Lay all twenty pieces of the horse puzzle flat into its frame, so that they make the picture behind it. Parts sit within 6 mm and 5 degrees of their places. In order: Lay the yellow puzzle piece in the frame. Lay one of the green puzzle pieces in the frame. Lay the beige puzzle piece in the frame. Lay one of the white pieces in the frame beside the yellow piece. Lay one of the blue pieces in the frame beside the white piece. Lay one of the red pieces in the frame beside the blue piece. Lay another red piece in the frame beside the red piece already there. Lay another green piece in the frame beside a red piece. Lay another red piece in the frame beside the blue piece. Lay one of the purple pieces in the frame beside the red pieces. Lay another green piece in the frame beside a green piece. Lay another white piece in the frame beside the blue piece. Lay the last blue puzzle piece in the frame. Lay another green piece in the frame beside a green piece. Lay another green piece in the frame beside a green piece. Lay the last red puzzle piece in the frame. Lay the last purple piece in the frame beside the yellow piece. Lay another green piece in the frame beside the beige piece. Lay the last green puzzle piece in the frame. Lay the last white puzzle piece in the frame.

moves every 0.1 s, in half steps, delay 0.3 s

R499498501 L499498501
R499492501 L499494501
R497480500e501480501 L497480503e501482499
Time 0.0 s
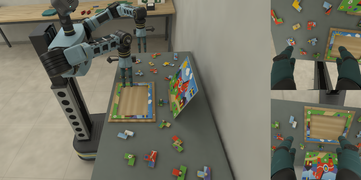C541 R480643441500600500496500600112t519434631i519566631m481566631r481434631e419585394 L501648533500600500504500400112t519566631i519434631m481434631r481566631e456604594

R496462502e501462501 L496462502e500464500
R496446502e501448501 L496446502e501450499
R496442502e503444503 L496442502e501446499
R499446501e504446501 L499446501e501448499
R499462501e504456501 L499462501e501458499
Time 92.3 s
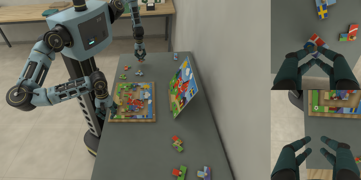C541 R453669399500600500600500500024t518480631i519520631m481519631r481481631e379615379 L497694569500600500402500479006t519510630i519487631m481494628r481505628e482573602

L510500377499382499500
L506500373500382500500
L501500371500382500500
L500498370500382500500
L497498370499382499500
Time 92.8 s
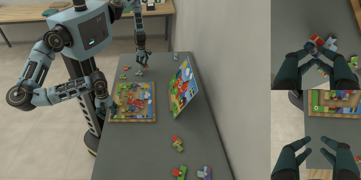C541 R453669399500600500600500500024t518480631i519520631m481519631r481481631e379615379 L501694544500600500451500413006t519510630i519487631m481494628r481505628e496588597

L493498369499380499500
L489498370499380499500
L486498373497380500500
L483498376497382500500
L482498380497382500500e532554389
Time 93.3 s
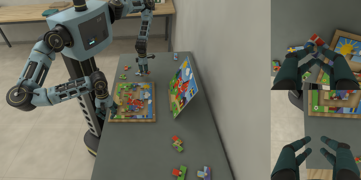C541 R453669399500600500600500500024t518480631i519520631m481519631r481481631e379615379 L501694519500600501526501404006t519510630i519487631m481494628r481505628e514598581

L478500384500382500500
L475500390500382500500
L469500396499382501500
L468498403497384500500
L467500416497392500500e483548425
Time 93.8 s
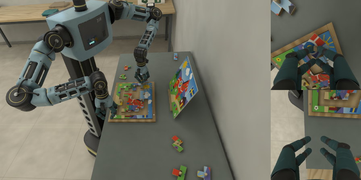C541 R453669399500600500600500500024t518480631i519520631m481519631r481481631e379615379 L498694490500600501594500465006t519510630i519487631m481494629r481505628e524612554

L469504426499404499500
L473516444499422499500
L478526459499442499500
L485532478497464500500
L494530492
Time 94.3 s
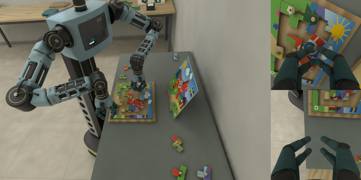C541 R453669399500600500600500500024t518480631i519520631m481519631r481481631e379615379 L492694473499600501593500536006t519510630i519487631m481494629r481505628e522621540

L499522501
hold
hold
L499500501
hold
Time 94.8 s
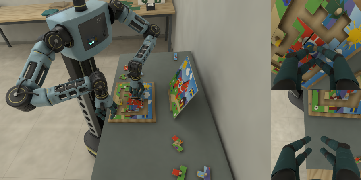C541 R453669399500600500600500500024t518480631i519520631m481519631r481481631e379615379 L489700467499600500580501560006t519510630i519487631m481494629r481505628e518627536

hold
L499498504500496500500
L499498504499492501500
L499500504
L499502504i500519491
L499504504
L499506501
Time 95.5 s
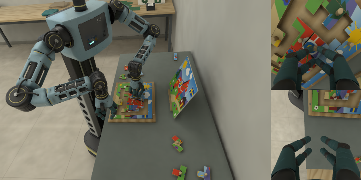C541 R453669399500600500600500500024t518480631i519520631m481519631r481481631e379615379 L489701467499600500579501561006t519510630i519487631m481494629r481505628e518627536

L499508501
L499510501
L499510501
L500510500
L500510500
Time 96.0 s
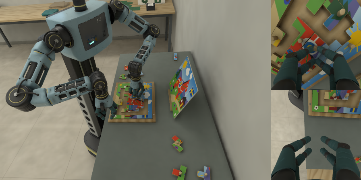C541 R453669399500600500600500500024t518480631i519520631m481519631r481481631e379615379 L489702467499600499578501563006t519510630i519487631m481494629r481505628e517628536

L500510500
hold
hold
hold
Lt500494498i500510496m500505497r500495497
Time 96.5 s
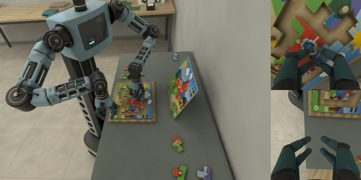C541 R453669399500600500600500500024t518480631i519520631m481519631r481481631e379615379 L489704467499600499578501562006t519510630i519488631m481494629r481505628e517628536

L499500501t500499500i500499500m500499500r500499500
Lt500502500i500498500m500498500r500502500
L499496501t500504500i500496500m500496500r500504500
L499484501t500508500i500493500m500492501r500509501
L502470507499504499500t500508500m500491502r500510502
L516462527500520500500i500497500m500492502r500509502
L534464552500538500500r500507501
L553476581500560500500m500497501r500504501e531442574
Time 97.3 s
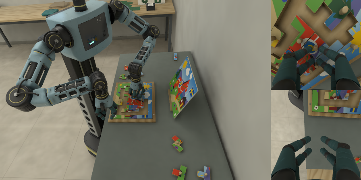C541 R453669399500600500600500500024t518480631i519520631m481519631r481481631e379615379 L489703467499600499578501562018t519516631i519482631m481487629r481511629e517628536

L564486603500576500500
L573494620500588500500m500498500
L575498627501592499500r500501500
L578498630501594499500m500499500
L576498631501594499500
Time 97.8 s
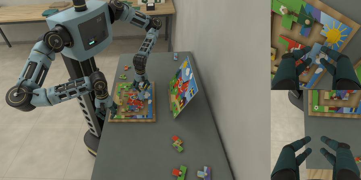C541 R453669399500600500600500500024t518480631i519520631m481519631r481481631e379615379 L500697483499600499597501524024t519520631i519480631m481481631r481519631e523616552

L578498636503594500500
L578498636501594499500
L579498637501594499500
L579498640501594499500
L582500643501596499500
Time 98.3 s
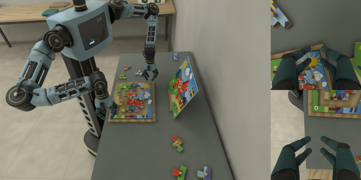C541 R453669399500600500600500500024t518480631i519520631m481519631r481481631e379615379 L516697511499600500590501457024t519520631i519480631m481480631r481520631e517602576

L584498644501596499500
L587498644500596500500
L587498644500594500500
L588498645500594500500
L591498645500596497500
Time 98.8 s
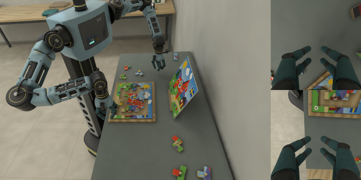C541 R453669399500600500600500500024t518480631i519520631m481519631r481481631e379615379 L534697541499600501543501410024t519520631i519480631m481480631r481520631e506592591

L592496644500596497500
L594496642500594497500
L586498633501588499500
L580500619501580499500
L567504598501568499500
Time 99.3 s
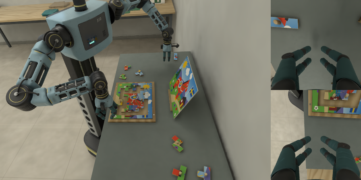C541 R453669399500600500600500500024t518480631i519520631m481519631r481481631e379615379 L553697571499600500476500403024t519520631i519480631m481480631r481520631e503589593

L555508578501556499500
L539514554501540499500
L525518535501526499500e529524470
L512514517501514499500
L504506507
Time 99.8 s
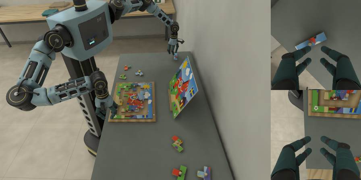C541 R453669399500600500600500500024t518480631i519520631m481519631r481481631e379615379 L567698591499600500437500423024t519520631i519480631m481480631r481520631e507593589

hold
hold
hold
hold
hold
hold
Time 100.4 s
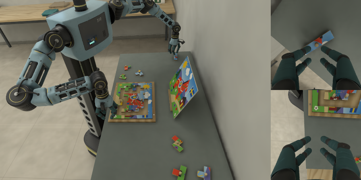C541 R453669399500600500600500500024t518480631i519520631m481519631r481481631e379615379 L570700594500600500430500428024t519520631i519480631m481480631r481520631e511596585

L497496497
hold
hold
L497498500
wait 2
L499506499500502500500
L500514497
L500520497
L499522499
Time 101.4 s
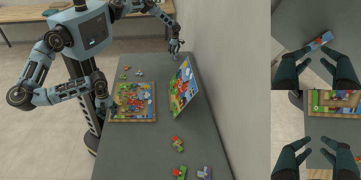C541 R453669399500600500600500500024t518480631i519520631m481519631r481481631e379615379 L570700594500600500430500428024t519520631i519480631m481480631r481520631e511596585

L496518499
L497512500
hold
hold
hold
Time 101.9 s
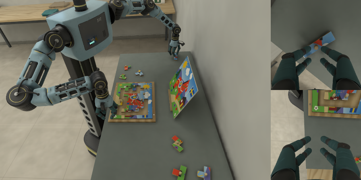C541 R453669399500600500600500500024t518480631i519520631m481519631r481481631e379615379 L570704594500600500430500429024t519520631i519480631m481480631r481520631e513599583

Lt500496500i500505500m500505500r500496500
hold
L499500499t500496500i500505500m500505500r500496500
Lt500496500i500505500m500505500r500496500
Lt500496500i500505500m500505500r500496500
Lt500496500i500505500m500505500r500496500
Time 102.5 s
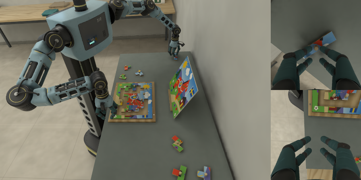C541 R453669399500600500600500500024t518480631i519520631m481519631r481481631e379615379 L570705594500600500430500429017t519517631i519484631m481484631r481517631e513600583

Lt500496500r500496500
Lt500499499i500504498m500503498r500498499
Lt500495497i500510495m500509496r500492496
Lt500490495i500517492m500514493r500486493
L499496499t500489495m500513493r500487493
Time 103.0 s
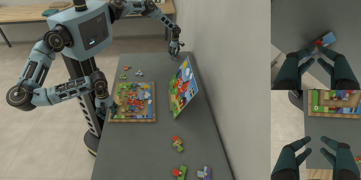C541 R453669399500600500600500500024t518480631i519520631m481519631r481481631e379615379 L570705594500600500430500429009t519513631i519488632m481490631r481512631e513600582

L497482500r500489495
L496464496500498500500m500510495
L485446478500488500500t500490496i500516492
L471436453500472500500
L451448412500448500500
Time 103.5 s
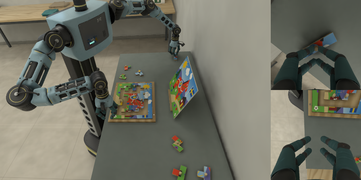C541 R453669399500600500600500500024t518480631i519520631m481519631r481481631e379615379 L570703593500600500430500429006t519512630i519490630m481495628r481507628e512598584

L437466378499426499500
L425484353499412499500
L422492342497406500500
L420496338499404501500
L422498336499404501500
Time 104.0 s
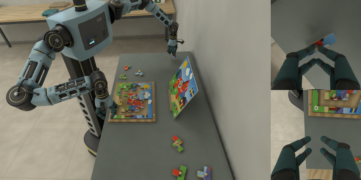C541 R453669399500600500600500500024t518480631i519520631m481519631r481481631e379615379 L562694579500600501456501410006t519512630i519490630m481495628r481507628e505591591

L423500338499404501500
L426500340497402500500
L427500342497402500500
L430498342497402500500e557528438
L433498342499402501500
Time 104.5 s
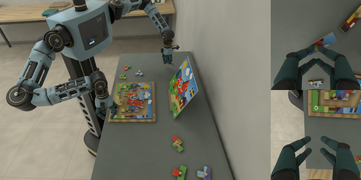C541 R453669399500600500600500500024t518480631i519520631m481519631r481481631e379615379 L546694545500600501523501403006t519512630i519490630m481495628r481507628e506591590

L436498344499402501500
L436500347500402500500
L437500349499402499500
L437498351499402499500
L439498353497402500500e530548379
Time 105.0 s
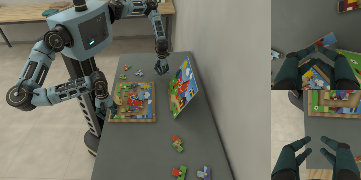C541 R453669399500600500600500500024t518480631i519520631m481519631r481481631e379615379 L531694508500600501585500447006t519512630i519490630m481495628r481507628e520600573

L439498356497402500500e520546375
L440498357497404500500
L440498360497404500500
L439500364499406501500
L441500377499410501500
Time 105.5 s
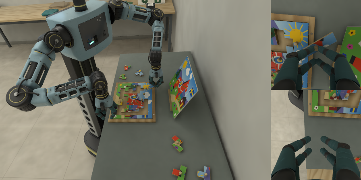C541 R453669399500600500600500500024t518480631i519520631m481519631r481481631e379615379 L520694480500600501600500508006t519512630i519490630m481495628r481507628e526608552

L447504391499420499500
L457514412499434499500
L468524436499450499500
L481532462497470500500
L493532485
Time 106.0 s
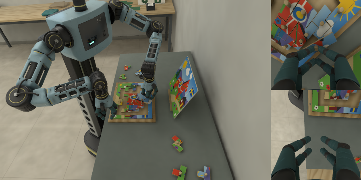C541 R453669399500600500600500500024t518480631i519520631m481519631r481481631e379615379 L508695452500600501575499566006t519512630i519490630m481495628r481507628e523618527

L499522499
L500510503499498499500
hold
hold
hold
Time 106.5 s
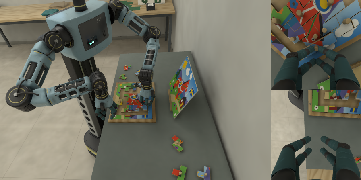C541 R453669399500600500600500500024t518480631i519520631m481519631r481481631e379615379 L505700445500600500562500578006t519512630i519490630m481495628r481507628e517623518

hold
hold
L500500506
L502500507
hold
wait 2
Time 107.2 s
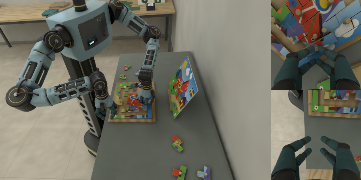C541 R453669399500600500600500500024t518480631i519520631m481519631r481481631e379615379 L505701446501600500562500579006t519512630i519490630m481495628r481507628e517623518

L501500501500494503500
L503500500500490506500
L503502500
hold
L499504501499498501500
L499504501
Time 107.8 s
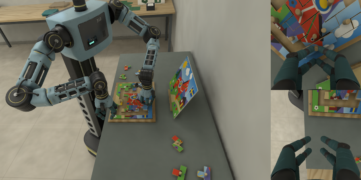C541 R453669399500600500600500500024t518480631i519520631m481519631r481481631e379615379 L506701446499600500559501581006t519512630i519490630m481495628r481507628e517623518

L499508501
L500510503
L499514504
L499516504
hold
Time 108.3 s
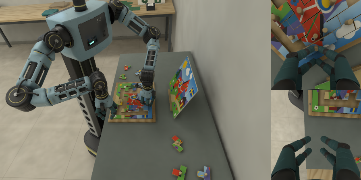C541 R453669399500600500600500500024t518480631i519520631m481519631r481481631e379615379 L506702446498600500558502581006t519512630i519490630m481495628r481507628e517624518

hold
hold
R513500493 Lt500493498i500512495m500508497r500492497
R528498482 L500500503t500498499i500504498m500503499r500497499
R554498466 Lt500501500i500499500m500499500r500501500
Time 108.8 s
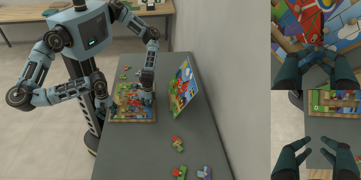C541 R453669399500600500600500500024t518480631i519520631m481519631r481481631e379615379 L506704446498600500558502581006t519512630i519490630m481495628r481507628e516625518

R577500452 L500496503t500503500i500497500m500497500r500503500
R593504440 L500484503t500505500i500495500m500495500r500505500
R599512437 L502472507t500507500i500492500m500490501r500508501e513484507
R587528444499502499500 L508470535500496500500t500504501m500490502r500509502e523482533
R564542459 L517476569500490500500m500491502r500507502e530482564
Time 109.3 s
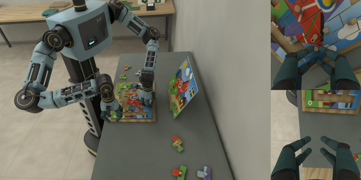C541 R465670391500600500600500500024t518480631i519520631m481519631r481481631e389620380 L506703446498600500558502581013t519516630i519487630m481492629r481510629e516624518

R538546475 L528488607500484500500r500505501
R520538488 L537494632500482500500i500499501
R507526498 L543498649500480500500
L547498656501480499500m500499500
R499504501 L551500655501478499500
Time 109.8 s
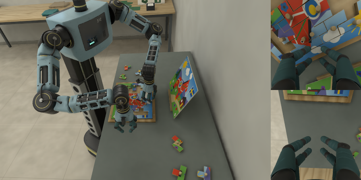C541 R477677383499600501600501499024t518480631i519520631m481519631r481481631e401624382 L509699457498600499553502585023t519520631i519480630m481482631r481519631e521622528

L554500654503478500500m500499500e489450630
L560500651503478500500e480444622
L564500650503478500500e473440612
L568500646503478500500
L574498643501478499500
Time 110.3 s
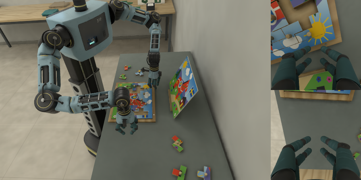C541 R478679382500600500600500500024t518480631i519520631m481519631r481481631e401625383 L520699489499600499540502592024t519520631i519479631m481480631r481520631e522615558

L585498634501478499500
L593498622501480499500
L598498603501480499500
L599498579501482499500
L604498550501484499500
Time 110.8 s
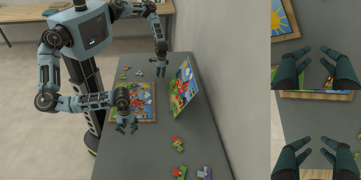C541 R478679382500600500600500500024t518480631i519520631m481519631r481481631e401625383 L536699519499600499524501597024t519520631i519479631m481480631r481520631e515603579

L609498525501484499500
L618498507501484499500
L624498495501482499500
L619498489501484499500
L604498484500484497500e541528417
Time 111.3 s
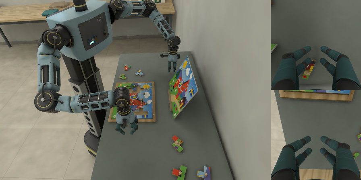C541 R478679382500600500600500500024t518480631i519520631m481519631r481481631e401625383 L558699532499600500512501599024t519520631i519480631m481480631r481520631e514601580

L582496478500488497500
L560496475501490496500
L536498468503492497500
L516500463501494499500
L503504465501494499500
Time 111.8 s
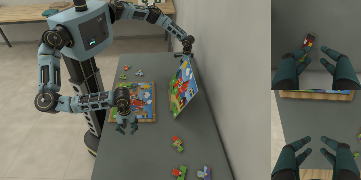C541 R478679382500600500600500500024t518480631i519520631m481519631r481481631e401625383 L582699530499600499500501600024t519520631i519480631m481480631r481520631e523608563

L497508469
L495506479
hold
L497500497
hold
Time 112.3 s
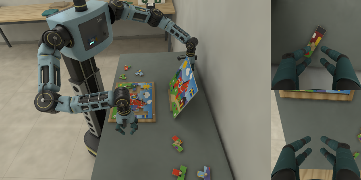C541 R478679382500600500600500499024t518480631i519520631m481519631r481481631e401625383 L584700523500600500497500600024t519520631i519480631m481480631r481520631e525609557

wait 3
R499498499 L496498499
hold
L496498499
hold
R497500500
hold
hold
L497504497
L496510496499500499500
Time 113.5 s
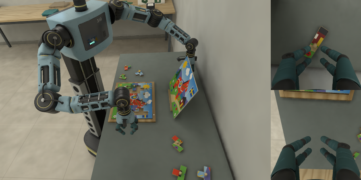C541 R478679382500600500600500500024t518480631i519520631m481519631r481481631e401625382 L584701522500600500496500600024t519520631i519480631m481480631r481520631e525610556

L496518496
L497520497
L497518500
L497512500
L497506500
hold
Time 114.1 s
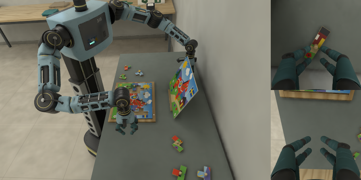C541 R478679382500600500600500500024t518480631i519520631m481519631r481481631e401625383 L584703522500600500496500600024t519520631i519480631m481480631r481520631e524611554

hold
hold
Lt500495500i500506499m500505500r500496500
hold
Lt500495500i500506500m500505500
Lt500495500i500505500m500505500r500496500
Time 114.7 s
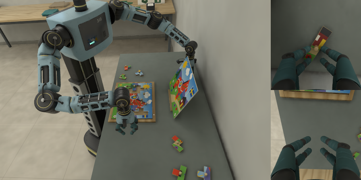C541 R478679382500600500600500500024t518480631i519520631m481519631r481481631e401625383 L584705521500600500496500600022t519519631i519480631m481481631r481519631e524612553

Lt500495500i500504500m500505500r500496500
Li500505500m500505500r500496500
Lt499500500i500501500r500496500
Lt500497499i500504499m500502499r500498500
Lt500493497i500510495m500508496r500493497
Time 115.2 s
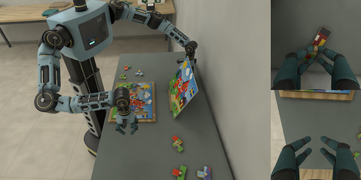C541 R478679382500600500600500500024t518480631i519520631m481519631r481481631e401625383 L584705521500600500496500600009t519512631i519487631m481488631r481513631e524612553

Lt500488495i500517492m500514493r500487494
L497490500t500488494i500518491m500514493r500486493
L497476500t500488495i500518492
L487456502500504500500
L468440502500514500500
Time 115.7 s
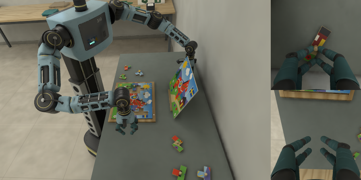C541 R478679382500600500600500500024t518480631i519520631m481519631r481481631e401625383 L584705521500600500496500600006t519511631i519488631m481495628r481507629e524612553

L435440504500530500500
L395456505500548500500
L363474504501562501500
L342488501500570503500
L334496494500572503500
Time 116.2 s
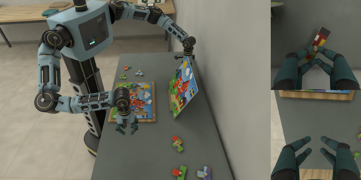C541 R478679382500600500600500500024t518480631i519520631m481519631r481481631e401625383 L575695522501600500511500599006t519510631i519488631m481495628r481507629e522605566

L331498485500574503500
L331500477500576503500
L330500467500576503500
L332500455500576503500
L333500446500576503500
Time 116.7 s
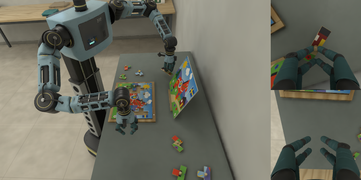C541 R478679382500600500600500499024t518480631i519520631m481519631r481481631e401625383 L546694521501600500554499584006t519510631i519488631m481495628r481507629e516600579

L340500433500574503500e520538459
L346500421500574503500e531550436
L357498410500574503500e536562407
L365498398500574503500
L376498387499574501500
